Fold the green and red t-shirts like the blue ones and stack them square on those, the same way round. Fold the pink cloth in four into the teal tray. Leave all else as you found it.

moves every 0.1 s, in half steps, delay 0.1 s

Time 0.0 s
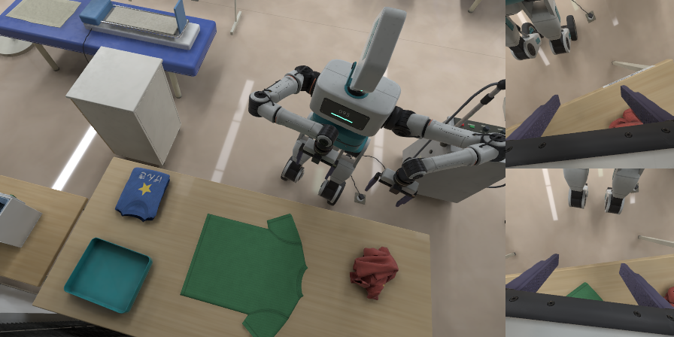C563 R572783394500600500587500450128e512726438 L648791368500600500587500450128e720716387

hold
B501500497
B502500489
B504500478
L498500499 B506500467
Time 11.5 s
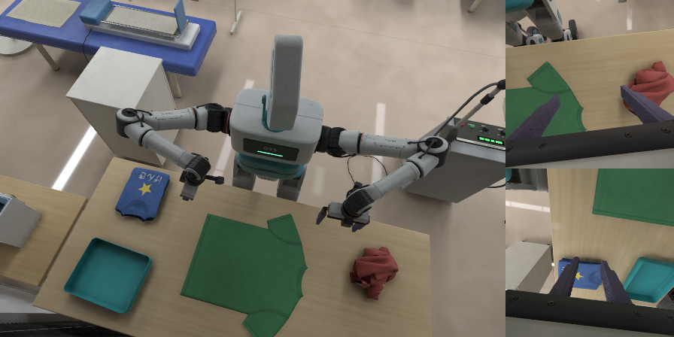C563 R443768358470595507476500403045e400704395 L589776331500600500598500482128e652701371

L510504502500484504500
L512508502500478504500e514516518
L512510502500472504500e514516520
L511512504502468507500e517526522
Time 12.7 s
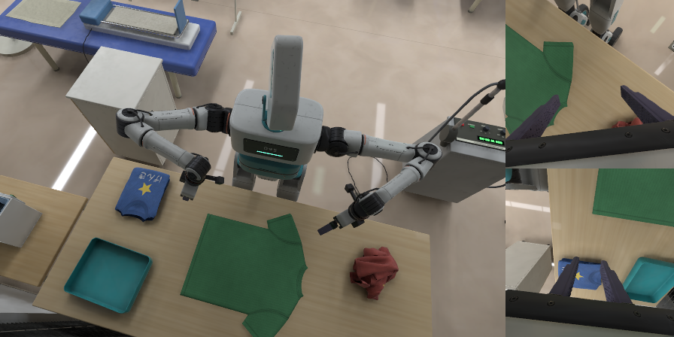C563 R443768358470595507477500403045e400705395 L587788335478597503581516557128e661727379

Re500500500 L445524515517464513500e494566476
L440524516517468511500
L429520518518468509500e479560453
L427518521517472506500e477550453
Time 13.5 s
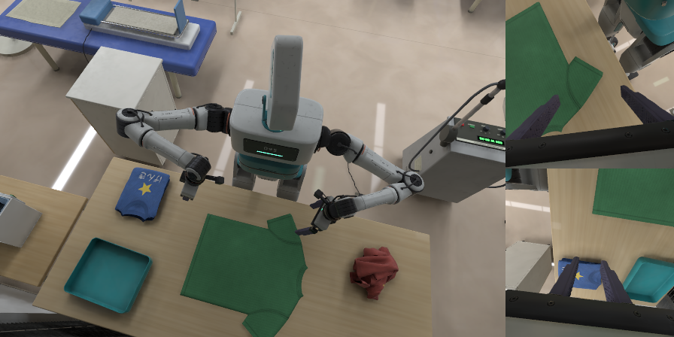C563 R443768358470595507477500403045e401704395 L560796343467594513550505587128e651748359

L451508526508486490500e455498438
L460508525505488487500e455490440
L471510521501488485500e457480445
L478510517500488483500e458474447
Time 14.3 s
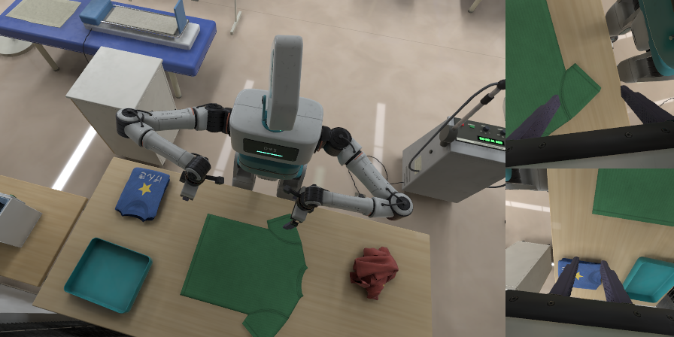C563 R443768358470595507477500403045e401705395 L549800351487599508532496595128e632738336

L507508498493490484500e471468476
L510506497492492486500e477468481
L510504497493494491500e479474488
L508504497495494492500e485482490
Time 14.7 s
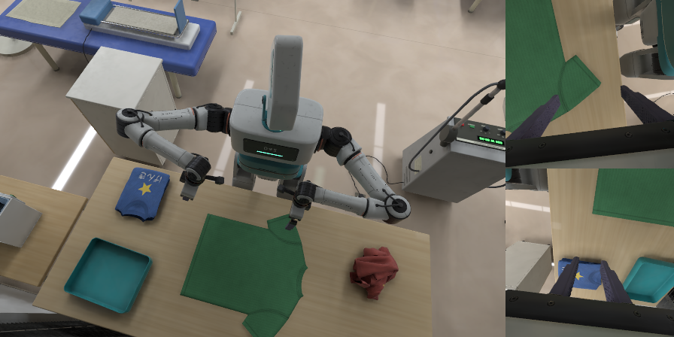C563 R443768358470595507477500403045e401705395 L551801350497600502526498597128e626732332

L505502498496496494500
L503502499497498497500e493490495
hold
hold
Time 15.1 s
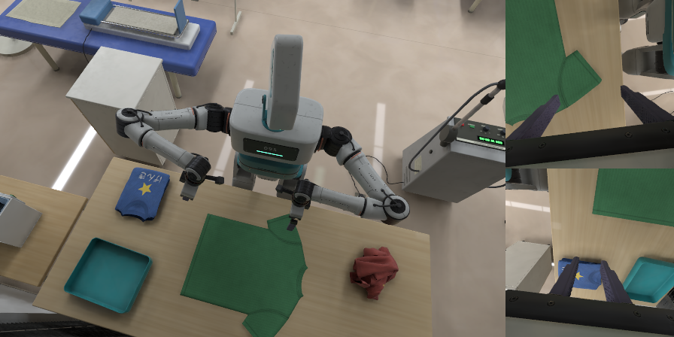C563 R443768358470595507477500403045e400704395 L551802350500600500524500597128e624730331

hold
R506520496500500496500 L500502500500500500491
R515542495499500491497 L500506500500500500473
R522568493497500486500 L497514501
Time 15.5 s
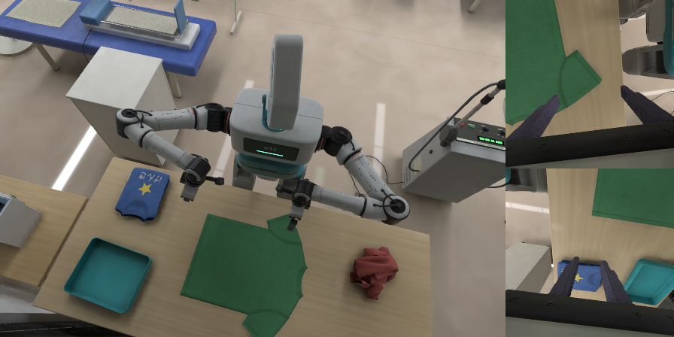C563 R444772358473596507476501403045e400706395 L551802350500600500524500597128e624730331

R528584489495500481500 L495522502500500500460
R530592490494500476500 L494528504500500500460
R529592492494500476500 L495532502500500500460
R529592492493500478500e486540514 L494534504500500500474
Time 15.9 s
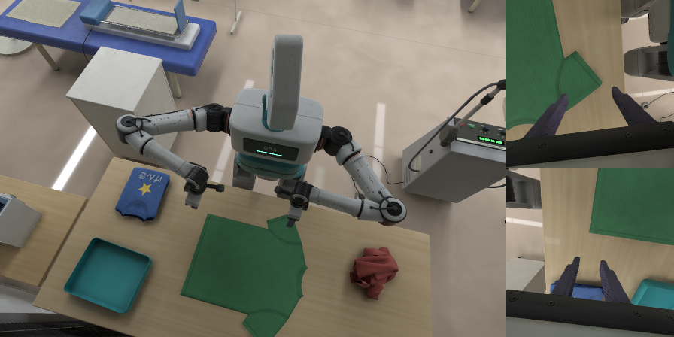C563 R450792356488599504476501403042e397716395 L550808350500600500524500597073e622734330

R529592492493500478496 L494538504500500500477
R526594493495500485500 L492544503
R524598494497500490500 L492550503500498500488e484526496
R521598495 L490556503e484528496
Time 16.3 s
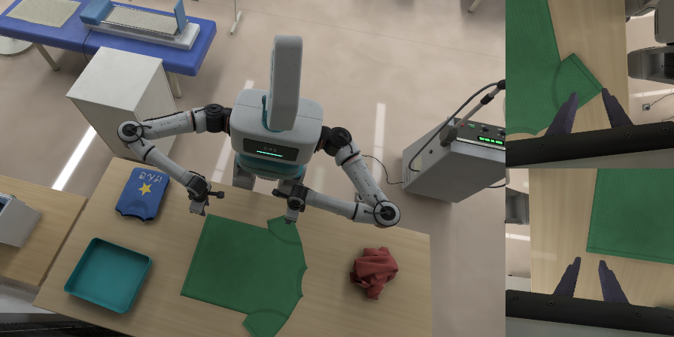C563 R456813354499600501476501403038e396725393 L549818351500600500523500597038e620740329

R517590496 L490558503499500502497e485530499
R510568497 L494550504
R504544500498500499497 L499538502
R500528500 L500526500500500500500
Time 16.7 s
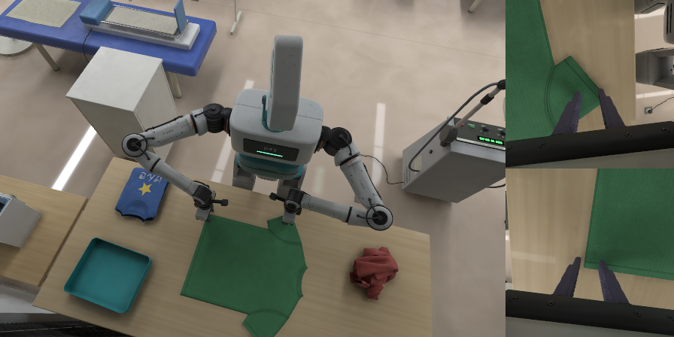C563 R459828354500600501477501403038e399731388 L547829352500600500523500597035e618745329

R499522502 L500520500
R499514502 L500514500
L500516500
R499514502
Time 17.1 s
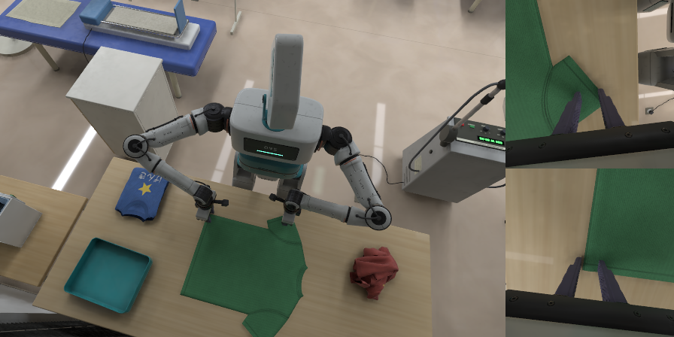C563 R459830354500600499477499403035e399732388 L547830352500600500523500597035e617746329

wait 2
R499508502 L500510500
R500504500504500500493 L501506498500500500490
R499504497 L500506496500500500490
R498504495503500499486 L498506493500500500490
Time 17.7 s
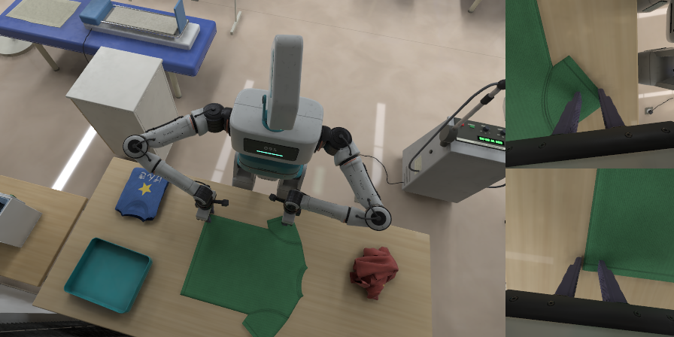C563 R459830353499600499477499403035e399732387 L547830352500600500523500597032e617746329

R498504495 L498506493500500500494
R498504495503500499490 L497506490498500499490
R498504493500500500490 L498506489
R498504495500500500497 L498506489500500500490
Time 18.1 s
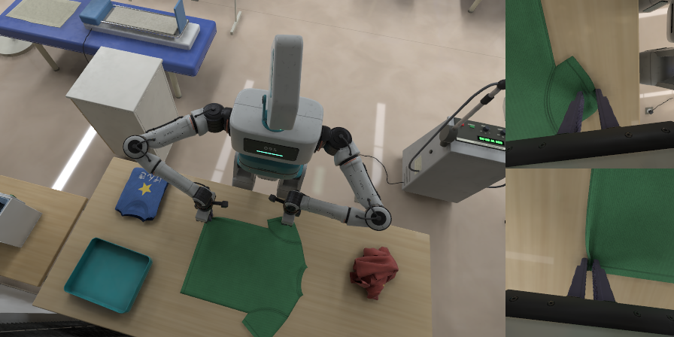C563 R458830352500600500477500403011e399732387 L547830351500600500524500597025e617746329

R497504492 L500506489500500500491
R497504492503500499495 L500506489500498500492
R497504492 L500506489500498500492
R497504492 L499506491
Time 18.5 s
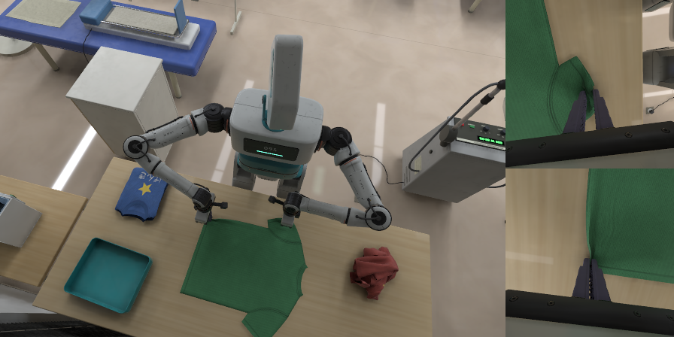C563 R458830351500600500477500403003e399732387 L546830349500600501523499597006e617746329

L499506491498500499495
hold
hold
hold
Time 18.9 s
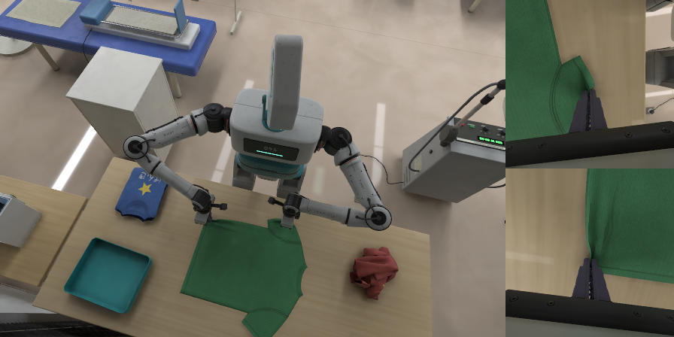C563 R458830350500600500477500403003e399732387 L546830348500600500523500597003e617746329

hold
R501496498502500501500 L501490496500500500500
R501488498504500500500 L500474496502500501500
R499482497507500498500 L500464496503500499500
R499480497507500498500e504482495 L498460493503500499500
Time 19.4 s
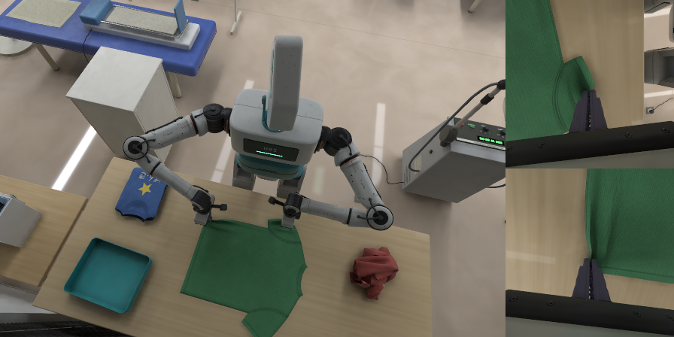C563 R458828350501600503477503403003e399731386 L546825347500600501523499597003e618743329

R498482495507502498500 L496458488504500500500
R498482493507500498500 L496458483505500498500
R497482490507500498500 L495456479505500498500
R496480488509500499500 L493456474504500500500
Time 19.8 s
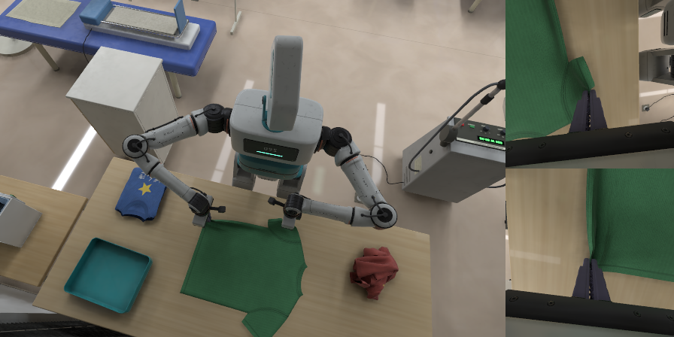C563 R457824348502600508476508403003e400728385 L545816344501600504523496597003e618738328

R496480488510500497500 L492456465504500500500
R498482484510500497500 L490458460504500500500e493470495
R496484481510500497500 L488462453505500498500
R495484479510500497500 L488466448505500498500
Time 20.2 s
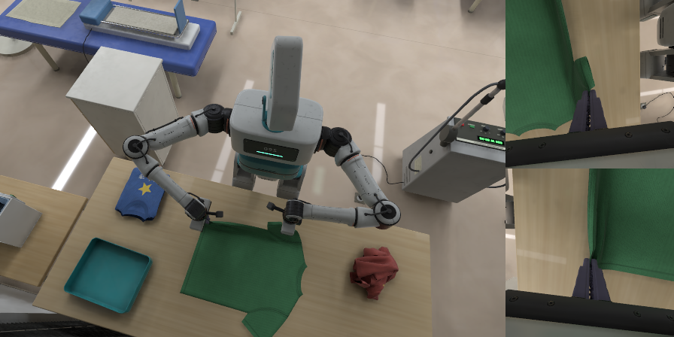C563 R456819345504599515477516404003e402728383 L543806335502600508523492597003e617732328

R494486476510500497500 L486470441504500500500
R494490476511500498500 L485476439504500500500
R495494474511500498500 L485484434504500500500
R494496472509500499500 L483490432503500497500
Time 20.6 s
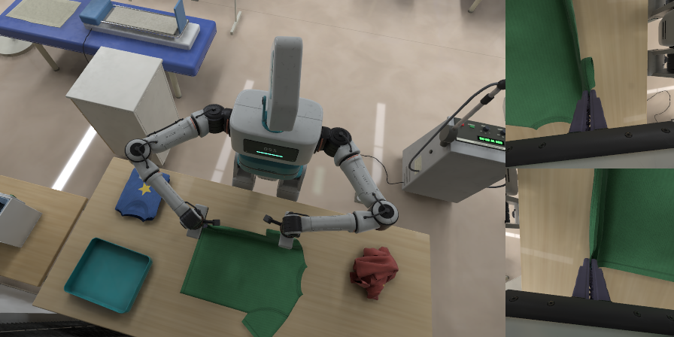C563 R455817339506597523477524406003e405728378 L540801322502599512523488597003e613730326

R494498472509500499500 L483498432503500497500
R491500473510500497500 L483504432504502500500
R493504474510500497500 L485514434504500500500
R495506474510500497500e524506471 L486520437503500499500
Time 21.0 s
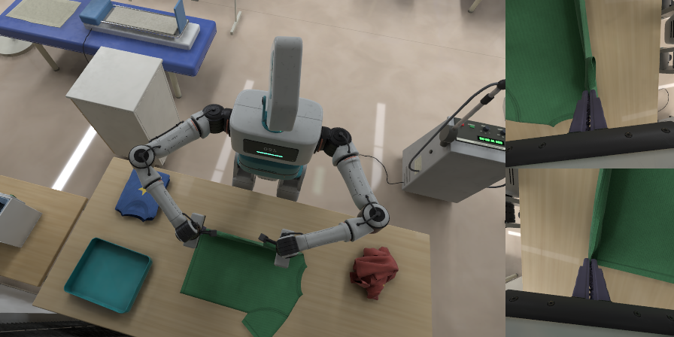C563 R454817333508595530477531408003e409729372 L537801307504599516523483596003e604732323

R494510476510500497500e527504470 L487526439503500499500
R493512478509500499500e523512474 L487530444503500499500
R495514481509500499500e524518477 L489536451503500499500
R494514483509500499500 L489538457503500499500
